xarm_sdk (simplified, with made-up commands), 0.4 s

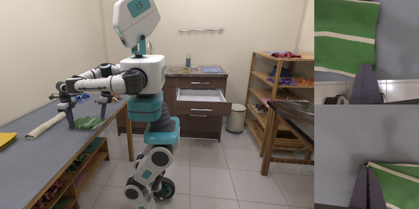R 538 40 808, 0 -6 -100, 0 -100 6, 2. L 380 -87 812, 26 0 -97, 10 -100 2, 0. Base. Camera -192 1058 1351, 14 -93 -35, -99 -15 -2
right.set_servo_cartesian([538.1, 39.9, 808.3, 176.8, 0.1, -0.2])
right.set_gripper_position(15)
left.set_servo_cartesian([379.6, -86.7, 811.9, 178.5, -15.1, 5.9])
left.set_gripper_position(0)
base.move(0.0, 0.0, 0.0)

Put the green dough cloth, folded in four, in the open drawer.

right.set_servo_cartesian([538.3, 39.8, 807.6, 176.8, 0.1, -0.2])
right.set_gripper_position(0)
left.set_servo_cartesian([384.2, -65.0, 828.6, 178.5, -13.6, 5.4])
left.set_gripper_position(216)
base.move(0.1, 0.0, 0.0)
